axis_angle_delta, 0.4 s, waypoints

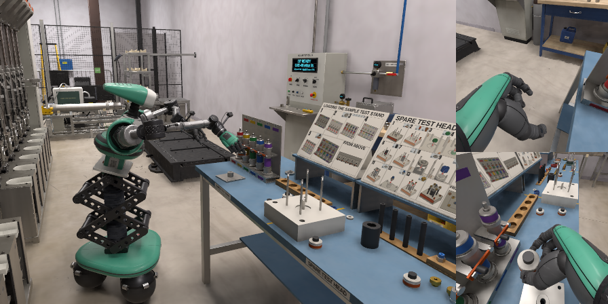R 702 -336 950, 55 18 -82, 31 -95 0, 24, tips 14 19 124, 15 72 125, 7 44 65, -10 41 57, -21 41 52. L 525 82 921, 50 -29 -82, -50 -87 0, 41, tips 15 -8 124, 15 -85 126, 6 -43 74, -10 -40 66, -21 -39 59. Base. Camera 400 -2097 1407, 12 96 -25, 99 -13 0

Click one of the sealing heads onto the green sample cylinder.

right position: 1.1 7.6 7.7; rotation: 0.00 0.02 1.00 5.4; gripper: 0.9; thumb: 0.3 1.8 -0.3; index: 0.2 -1.8 -0.4; middle: 0.0 0.1 -0.2; ring: -0.1 0.1 -0.1; little: 0.0 0.0 0.0
left position: 0.0 0.0 0.0; gripper: 4.1; thumb: 0.1 -0.1 0.0; index: 0.0 -0.1 0.0; middle: 0.0 0.0 0.0; ring: 0.0 0.0 0.0; little: 0.0 0.0 0.0
base: 0.0 0.0 0.0
